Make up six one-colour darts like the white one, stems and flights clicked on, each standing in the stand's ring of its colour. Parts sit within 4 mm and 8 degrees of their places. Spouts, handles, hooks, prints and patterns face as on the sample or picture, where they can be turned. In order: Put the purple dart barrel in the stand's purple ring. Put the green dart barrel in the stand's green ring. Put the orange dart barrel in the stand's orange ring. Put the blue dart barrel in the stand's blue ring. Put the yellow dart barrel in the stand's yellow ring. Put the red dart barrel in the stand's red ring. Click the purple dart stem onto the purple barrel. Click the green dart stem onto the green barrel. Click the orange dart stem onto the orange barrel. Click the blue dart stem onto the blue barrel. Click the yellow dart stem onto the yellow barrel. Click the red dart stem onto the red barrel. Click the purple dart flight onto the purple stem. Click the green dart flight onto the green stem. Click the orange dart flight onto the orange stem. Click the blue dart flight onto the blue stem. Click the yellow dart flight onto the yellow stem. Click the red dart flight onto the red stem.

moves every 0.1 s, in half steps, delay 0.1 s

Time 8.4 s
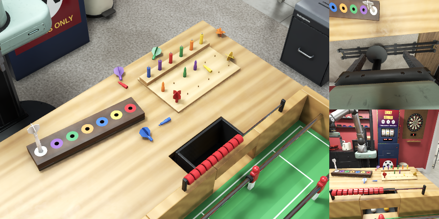C549 R376724466500600500426500432110e354625544

hold
B500503500
B500512500
B500525500
B500537500
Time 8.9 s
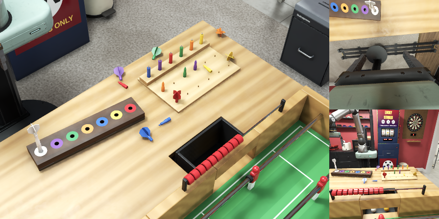C549 R379724468500600500426500432110e356625545

B500546500
B500554500
B500560501
B500563501
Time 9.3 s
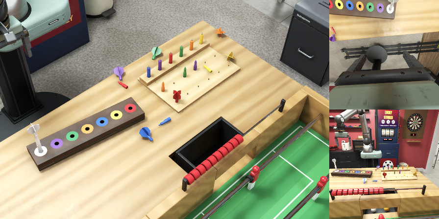C549 R394724482500600500426500432110e370625558

B500564500
B500563500
B500559500
B500552500
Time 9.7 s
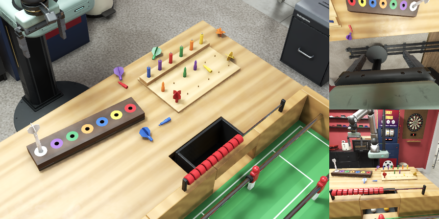C549 R416724502500600500426500432110e391625577

B500544500
B500535501
B500524500
B500512500
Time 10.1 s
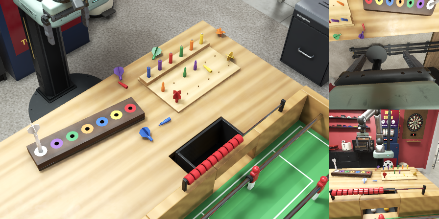C549 R429724514500600500427500432110e406625591

hold
hold
hold
hold
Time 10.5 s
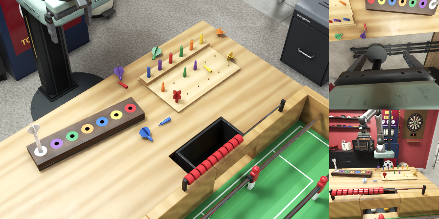C549 R430724515500600500426500432110e408625593

R504498501500500500460
R530490508500500500460
R562484515500500500460
R586490521500500500460
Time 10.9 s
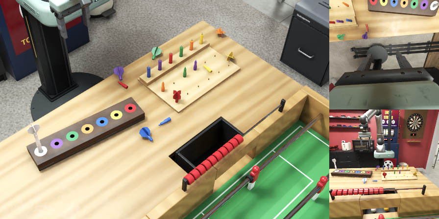C549 R435722516500600500426500432057e408625593

R599504525500500500472
R608516527
R609526528
R608538527
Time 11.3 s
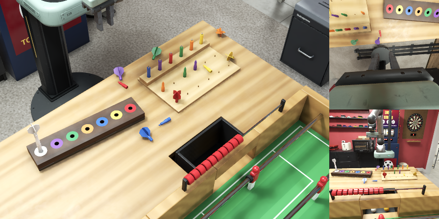C549 R457724522500600500426500432028e413626592

R608546527
R602558527
R593566525
R583580521
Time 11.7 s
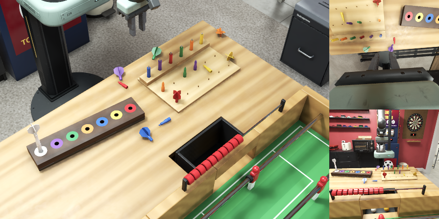C549 R479735528500600500426500432028e425630587

R570588518
R549584512
R529572507
R513556504
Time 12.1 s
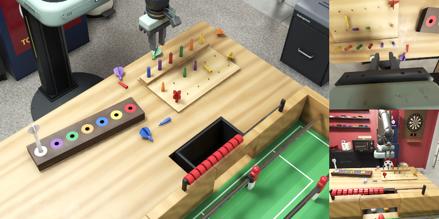C549 R493753532500600500426500432028e438639580

R504540501
R501520501
hold
hold
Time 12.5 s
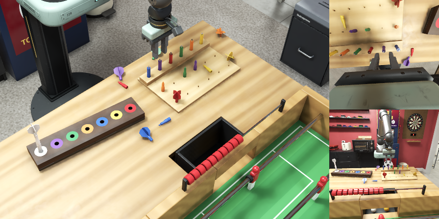C549 R494761532500600500426500432028e443643577

hold
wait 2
R501518499
R501536499501500501500
R501542499
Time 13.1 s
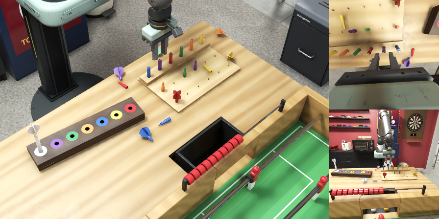C549 R494763532500600500426500432028e443643576

R501536499
R500528500
R500522500
R499514501
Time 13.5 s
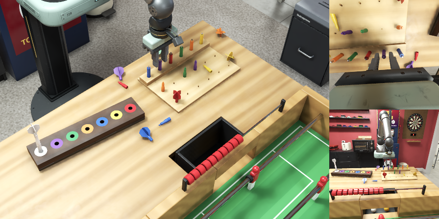C549 R495770532500600500426500432028e446647573

R500506500
hold
R500500500500500500472
hold
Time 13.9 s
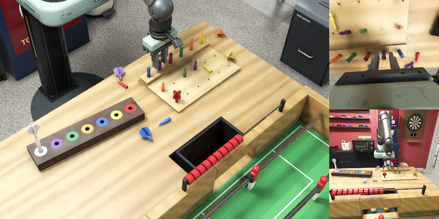C549 R494772532500600500426500432028e447648572

hold
hold
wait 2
R500484500
R500466500
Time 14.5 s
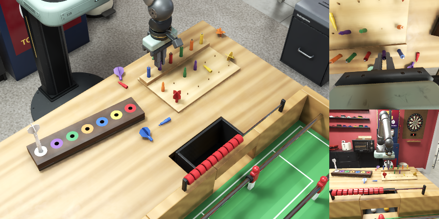C549 R494772532499600500426500432010e447648572

R500454500
R500452500
R500446500
R498446496
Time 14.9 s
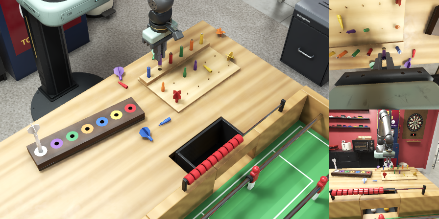C549 R494763532500600500426500432010e444644576

R481454480500492500500
R461464460500484500500
R439474437500476500500
R424482420500470500500
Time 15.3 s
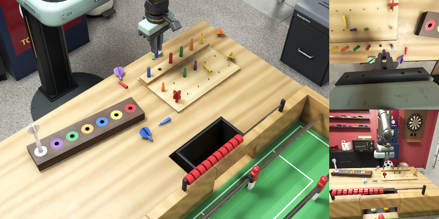C549 R490753527500600500431500428010e438640577

R415490412500466500500
R416494411500466500500
R416496411500466500500
R415498412499464501500
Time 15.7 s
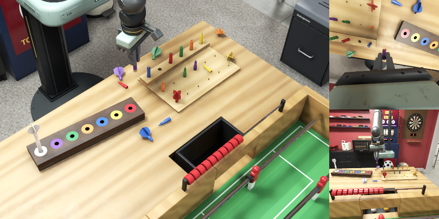C549 R473750509500600500450500413010e429640569

R415502412499464501500
R418504412500464500500
R415506412500464500500
R415508412500464500500
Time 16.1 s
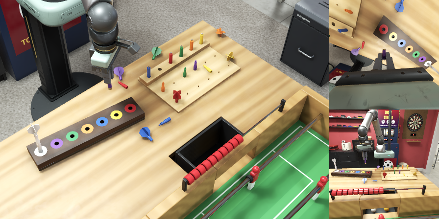C549 R457750492499600500472500404010e420645558

R416510411500462500500
R418514412499462501500
R418520415497462500500
R419524416499464499500
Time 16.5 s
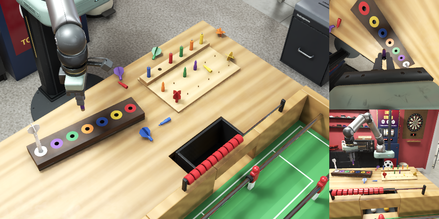C549 R436752469499600500504501400010e411654546

R431528430500468500500
R448532445499474501500
R470532468499482501500
R486530485500492500500
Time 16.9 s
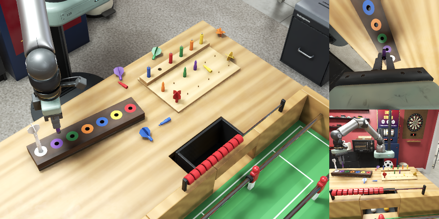C549 R421758454499600500528500404010e403666536

R496518496
hold
R500500500
hold
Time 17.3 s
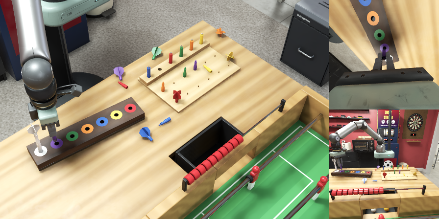C549 R419762452499600500531500405010e402670534

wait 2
R503502500500498500500
R503506500
R504510498
R501512499
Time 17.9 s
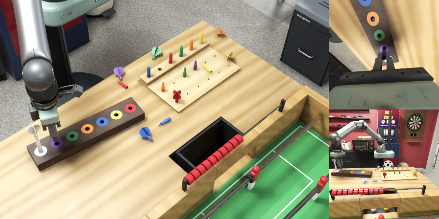C549 R419763452499600500532500405010e402670534

R500512500
R500510500
R500510500
R500510500
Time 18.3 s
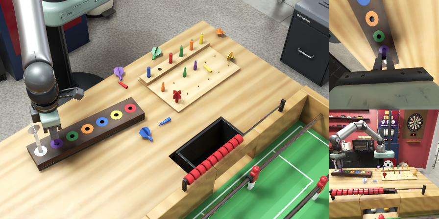C549 R420766452499600500532500405010e402671533

R500510500
R500512500
R500512500
R500512500
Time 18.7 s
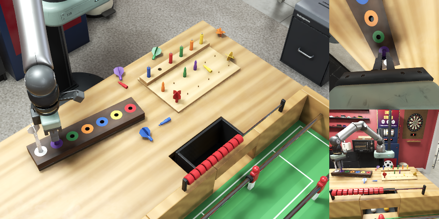C549 R420768452499600500532500405010e402672532

R500512500
R500512500500500500514
R500508500
hold
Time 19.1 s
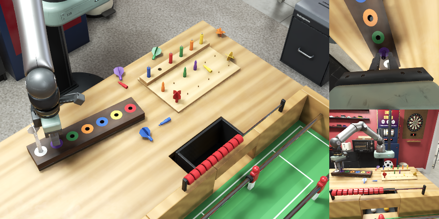C549 R420771452499600500532500405024e403674532

hold
hold
hold
hold
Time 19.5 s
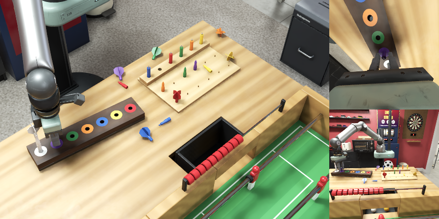C549 R420771452499600500532500405024e403674532

hold
hold
hold
hold
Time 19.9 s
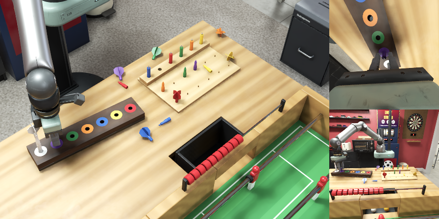C549 R420771452499600500532500405024e403674532

hold
hold
hold
hold
R500498500
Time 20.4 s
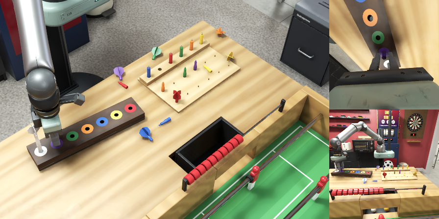C549 R420771452499600500532500405024e403674532

R500484500
R501466501
R503456503500502500500
R508454510500504500504
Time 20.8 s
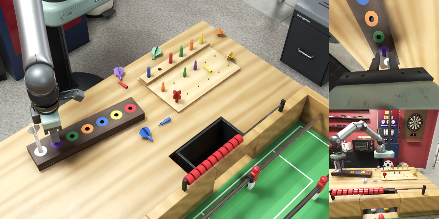C549 R420766452499600500532500405024e402672533

R534460534500510500500
R560470562500518500500
R579478579500524500500
R585484588500528500500
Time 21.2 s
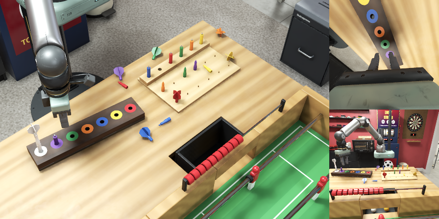C549 R429758461499600499522500402028e406662539

R588488590500530500500
R588490590500530500500
R588492590501530499500
R588494590501530499500
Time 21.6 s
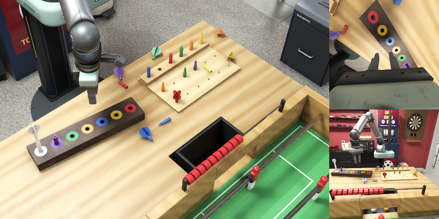C549 R448756481499600499500499400028e415651550

R588494590500530500500
R591496590500530500500
R588498590501530501500
R587500589503530500500
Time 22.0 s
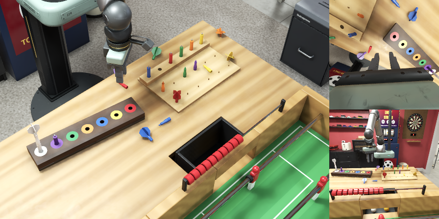C549 R468755502499600499477499403028e425644561

R588502590501530499500
R590504592500532500500
R590504589500532500500
R588506590500532500500
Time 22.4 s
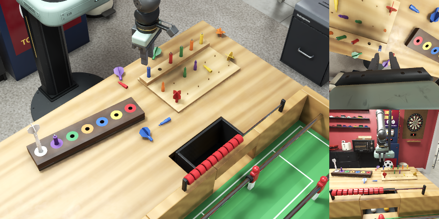C549 R487755522499600500454499411028e435642571

R588508590500532500500
R587512589500532500500
R575516575501528499500
R560520562501524499500
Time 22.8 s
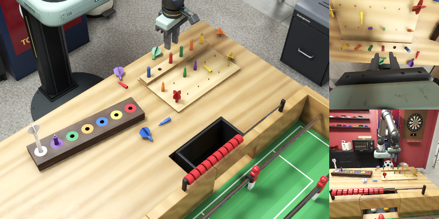C549 R506757541499600500435499424028e446643580

R539522538500518500500
R521524519500510500500
R506516505
R501506501
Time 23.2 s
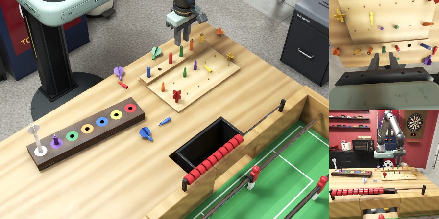C549 R513762549499600500426500432028e453646584

hold
hold
hold
hold
R499512501
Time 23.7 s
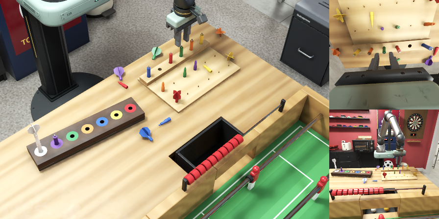C549 R513762549499600500427500432028e453646584

R499526501499500499500
R500534500
R500532500
R500524500
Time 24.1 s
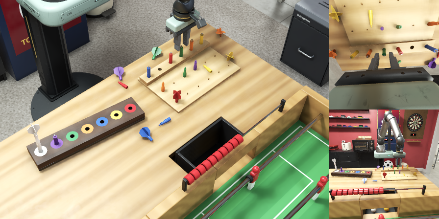C549 R513768549500600500427500432028e455648583

R500516500
R500510500
R500506500
hold
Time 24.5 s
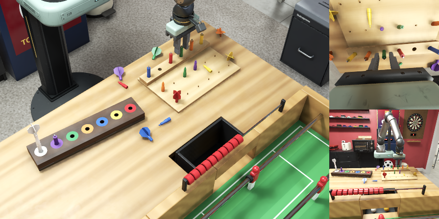C549 R513771549500600500427500432028e457650582

hold
R500500500500500500472
hold
hold
hold
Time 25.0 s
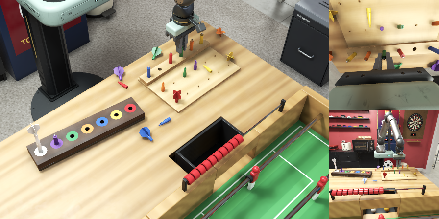C549 R513772549500600500427500432010e457650582

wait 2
R500484500
R500466500
R500454500
R500450500
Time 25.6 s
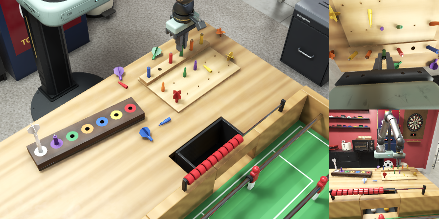C549 R513768549500600500427500432010e455648583

R501446499
R498444496
R482450481
R461454460500502500500
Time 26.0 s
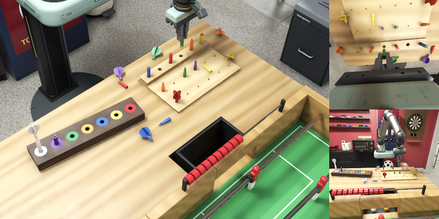C549 R513756549500600500427500432010e450643585

R439464437501504501500
R424472420501504501500
R418480412500504500500
R416484411500504500500
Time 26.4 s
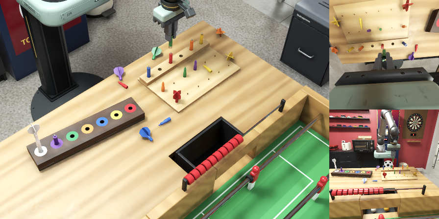C549 R501748536500600500425500434010e442639582

R417490409500504500500
R417494409500504500500
R415496410499504501500
R416500411499506501500
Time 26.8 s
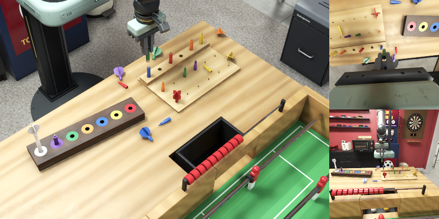C549 R482745516500600500423500436010e434639575

R416504411
R416506411499504499500
R416508411499506499500
R416510411
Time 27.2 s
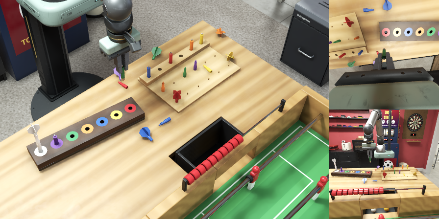C549 R464746496500600500421500439010e428642566

R416516411500504500500
R418520412500506500500
R420526412
R422534416499504501500
